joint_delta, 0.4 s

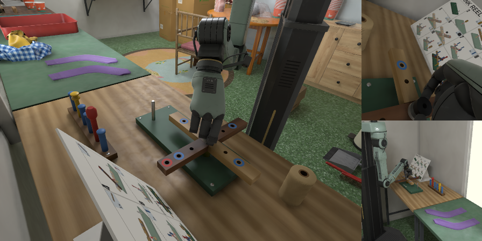R joints -84 -3 125 10 -87 -18, 78 437 90, 3 -1 -100, -23 97 -2, 12, tips 21 35 130, 25 79 131, 8 53 84, -14 50 75. Torso joints 667. Base. Camera 23 869 448, 23 -77 -59, -94 -32 5

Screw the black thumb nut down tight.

R499500500499500501506t501497499i500504499m500500500r500500500 B500500500
